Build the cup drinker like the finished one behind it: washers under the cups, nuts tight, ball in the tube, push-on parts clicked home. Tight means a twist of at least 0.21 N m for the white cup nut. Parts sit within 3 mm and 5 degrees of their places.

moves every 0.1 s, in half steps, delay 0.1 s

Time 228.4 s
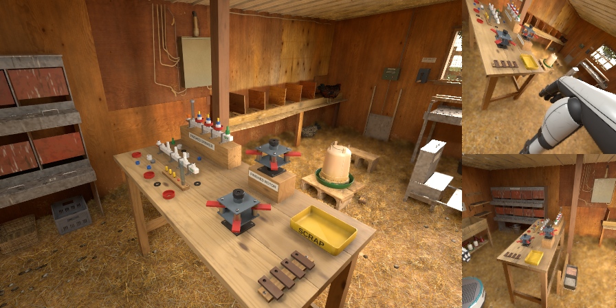C524 R591591270500600500525500597136t521484675i530649677m506649678r482650673l460647646e486515217

B496531452
B496527457
B496523463
B497518471
B498514479
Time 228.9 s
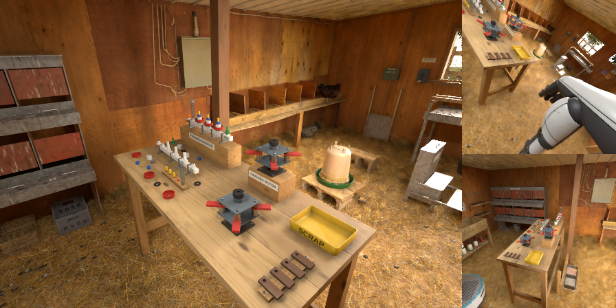C524 R584591243500600500544500590136t521484675i530649677m506649678r482650673l460647646e472515213

B498509486
B499504493
B499502494
B498505487
B497510476
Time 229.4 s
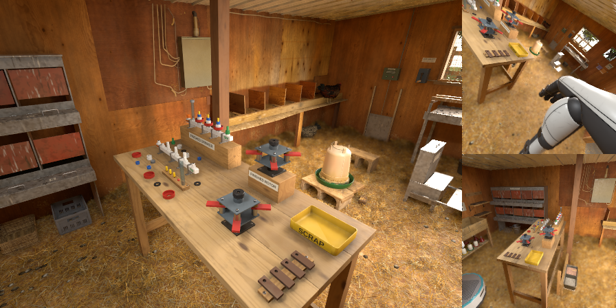C524 R582591236500600500548500588136t521484675i530649677m506649678r482650673l460647646e468515212

B495516464
B494520453
B493523445
B493525438
B492528432
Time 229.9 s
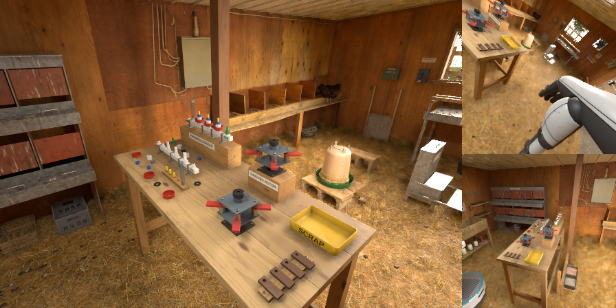C524 R577591215500600500561500579136t521484675i530649677m506649678r482650673l460647646e460515208

B491531425
B491531425
B491531423
B491531424
B492530427
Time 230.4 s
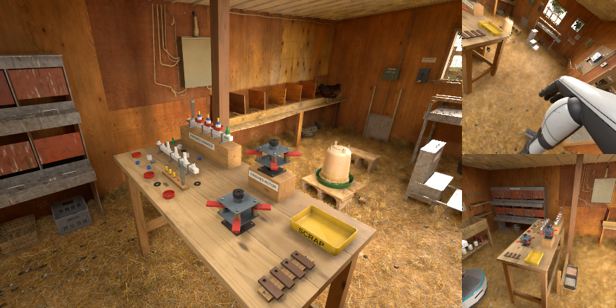C524 R558591177500600500580500559136t521484675i530649677m506649678r482650673l460647646e444515203

B492529430
B493525438
B493523443
B494519453
B495515463
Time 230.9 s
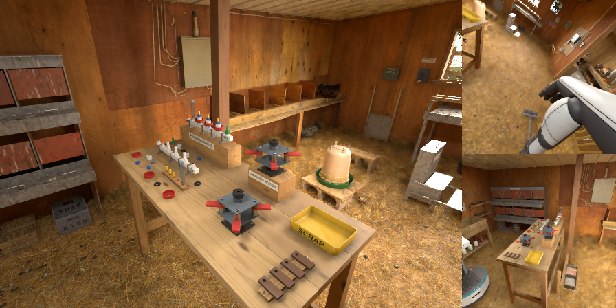C524 R533591149500600500593500537136t521484675i530649677m506649678r482650673l460647646e429515203

B497511473
B498506485
hold
B500503501
B501507502
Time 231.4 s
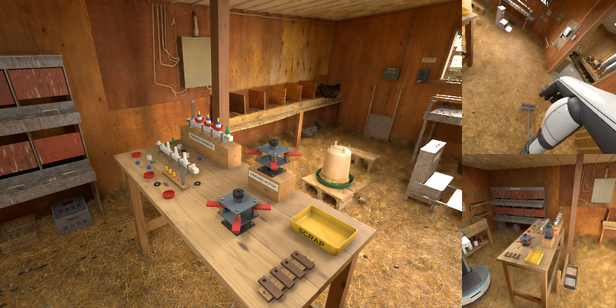C524 R522591141500600500596500529136t521484675i530649677m506649678r482650673l460647646e424515204

B502513502
B502517503
B503521505
B503525505
B504529505
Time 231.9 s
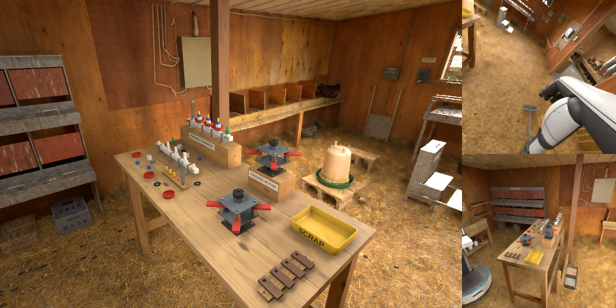C524 R522591150500600500595500530136t521484675i530649677m506649678r482650673l460647646e423515212

B504533506
B505538508
B506541508
B506544509
B506548509
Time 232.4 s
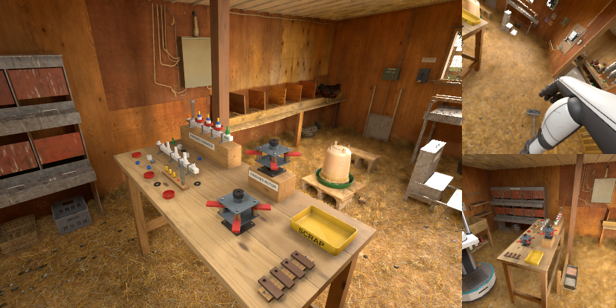C524 R521591170500600500595500532136t521484675i530649677m506649678r482650673l460647646e420515232

B506552510
B507554511
B507557511
B508560511
B508563512
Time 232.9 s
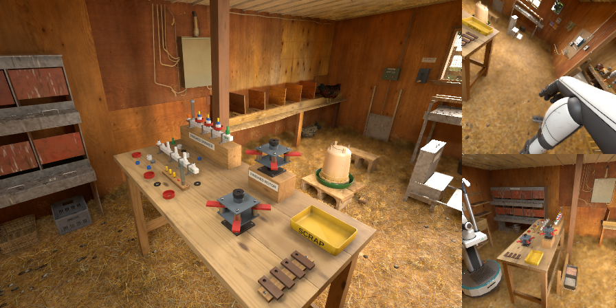C524 R518591206500600500593500536136t521484675i530649677m506649678r482650673l460647646e415515261

B508565513
B508567513
B509569513
B509570514
B509570514
